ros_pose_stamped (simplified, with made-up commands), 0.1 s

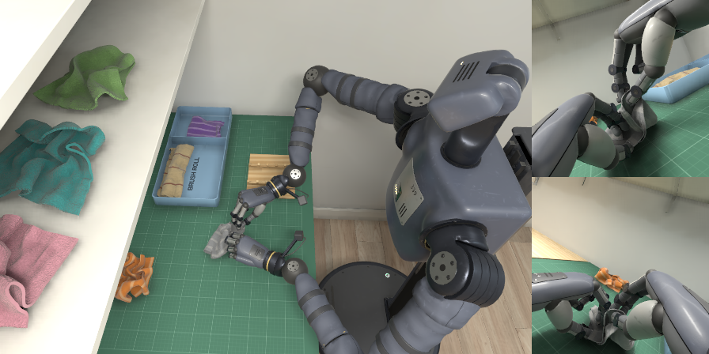R 530 -56 861, 43 46 -78, 76 28 59, 0, tips 15 43 123, 23 55 125, 6 54 124, -10 43 56, -22 42 51. L 547 -22 806, 56 -43 -71, -73 15 -67, 17, tips 15 -31 125, 23 -63 125, 6 -62 126, -10 -41 66, -21 -39 60. Base. Camera 427 546 1840, 3 -63 -78, -100 -5 0
right_pose: {position: {x: 0.5303, y: -0.0556, z: 0.8610}, orientation: {x: 0.504, y: 0.796, z: 0.328, w: 0.065}}
right_gripper: {position: 0.0000}
right_thumb: {thumb_x: 0.0150, thumb_y: 0.0428, thumb_z: 0.1229}
right_index: {index_x: 0.0230, index_y: 0.0547, index_z: 0.1246}
right_middle: {middle_x: 0.0064, middle_y: 0.0543, middle_z: 0.1243}
right_ring: {ring_x: -0.0098, ring_y: 0.0432, ring_z: 0.0562}
right_little: {little_x: -0.0222, little_y: 0.0416, little_z: 0.0508}
left_pose: {position: {x: 0.5467, y: -0.0217, z: 0.8061}, orientation: {x: -0.539, y: 0.750, z: -0.366, w: 0.112}}
left_gripper: {position: 0.0167}
left_thumb: {thumb_x: 0.0151, thumb_y: -0.0308, thumb_z: 0.1248}
left_index: {index_x: 0.0233, index_y: -0.0626, index_z: 0.1252}
left_middle: {middle_x: 0.0061, middle_y: -0.0624, middle_z: 0.1256}
left_ring: {ring_x: -0.0095, ring_y: -0.0407, ring_z: 0.0659}
left_little: {little_x: -0.0209, little_y: -0.0388, little_z: 0.0599}
base: {forward: 0.0000, left: 0.0000, turn_left: 0.000}

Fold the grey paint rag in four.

right_pose: {position: {x: 0.5304, y: -0.0546, z: 0.8599}, orientation: {x: 0.504, y: 0.796, z: 0.328, w: 0.064}}
right_thumb: {thumb_x: 0.0163, thumb_y: 0.0501, thumb_z: 0.1205}
right_index: {index_x: 0.0225, index_y: 0.0508, index_z: 0.1232}
right_middle: {middle_x: 0.0061, middle_y: 0.0503, middle_z: 0.1223}
right_ring: {ring_x: -0.0099, ring_y: 0.0426, ring_z: 0.0565}
right_little: {little_x: -0.0219, little_y: 0.0417, little_z: 0.0506}
left_pose: {position: {x: 0.5479, y: -0.0227, z: 0.8090}, orientation: {x: -0.539, y: 0.750, z: -0.366, w: 0.111}}
left_gripper: {position: 0.0153}
left_thumb: {thumb_x: 0.0151, thumb_y: -0.0318, thumb_z: 0.1248}
left_index: {index_x: 0.0233, index_y: -0.0618, index_z: 0.1256}
left_middle: {middle_x: 0.0061, middle_y: -0.0614, middle_z: 0.1256}
left_ring: {ring_x: -0.0095, ring_y: -0.0408, ring_z: 0.0664}
left_little: {little_x: -0.0206, little_y: -0.0388, little_z: 0.0600}
base: {forward: -0.0001, left: 0.0000, turn_left: 0.000}
